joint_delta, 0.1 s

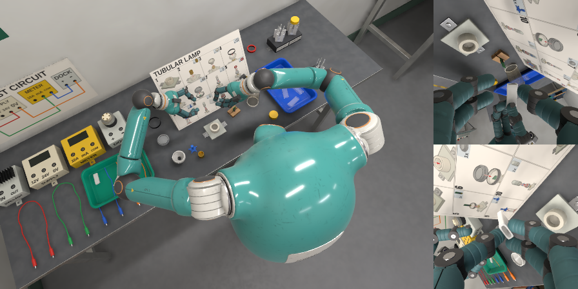R joints 63 36 -48 123 -129 73 35, 419 65 183, 36 61 -71, -47 -53 -70, 1, tips 0 -9 145, 12 11 147, -12 7 146. L joints 39 55 -14 109 -82 81 17, 439 166 183, 8 -71 -70, 89 -27 37, 26, tips 0 22 145, 12 -21 147, -12 -22 147. Torso joints 479. Base. Camera -126 239 1074, 38 -10 -92, -36 -93 -5

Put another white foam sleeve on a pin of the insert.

R478551556535566545568499t500501499i500498499m500500500 L490547525482522542373501t500501500i500499500m500500500
